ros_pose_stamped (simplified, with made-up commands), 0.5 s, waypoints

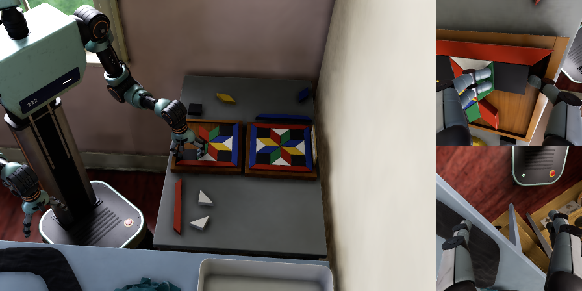R 262 -244 50, 0 0 -100, 0 100 0, 126, tips 0 -75 146, 12 74 147, -12 74 147. L 435 307 36, 14 12 -98, -77 -61 -18, 59, tips 0 40 139, 12 -36 137, -12 -36 137. Base. Camera 1277 -474 1402, -44 49 -75, 75 66 -1
right_pose: {position: {x: 0.2618, y: -0.2443, z: 0.0495}, orientation: {x: 0.000, y: -1.000, z: 0.000, w: 0.001}}
right_gripper: {position: 0.1261}
right_thumb: {thumb_x: 0.0000, thumb_y: -0.0749, thumb_z: 0.1456}
right_index: {index_x: 0.0115, index_y: 0.0736, index_z: 0.1467}
right_middle: {middle_x: -0.0115, middle_y: 0.0736, middle_z: 0.1467}
left_pose: {position: {x: 0.4346, y: 0.3067, z: 0.0357}, orientation: {x: -0.896, y: 0.434, z: -0.040, w: 0.084}}
left_gripper: {position: 0.0590}
left_thumb: {thumb_x: 0.0000, thumb_y: 0.0397, thumb_z: 0.1394}
left_index: {index_x: 0.0115, index_y: -0.0364, index_z: 0.1369}
left_middle: {middle_x: -0.0115, middle_y: -0.0365, middle_z: 0.1367}
base: {forward: 0.0000, left: 0.0000, turn_left: 0.000}

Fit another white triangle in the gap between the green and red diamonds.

right_pose: {position: {x: 0.2620, y: -0.2441, z: 0.0494}, orientation: {x: 0.000, y: -1.000, z: -0.001, w: 0.001}}
left_pose: {position: {x: 0.4449, y: 0.3024, z: 0.0557}, orientation: {x: -0.909, y: 0.416, z: -0.015, w: 0.030}}
left_gripper: {position: 0.0606}
left_thumb: {thumb_x: 0.0000, thumb_y: 0.0397, thumb_z: 0.1384}
left_index: {index_x: 0.0115, index_y: -0.0382, index_z: 0.1391}
left_middle: {middle_x: -0.0115, middle_y: -0.0383, middle_z: 0.1389}
base: {forward: -0.0001, left: -0.0004, turn_left: 0.001}
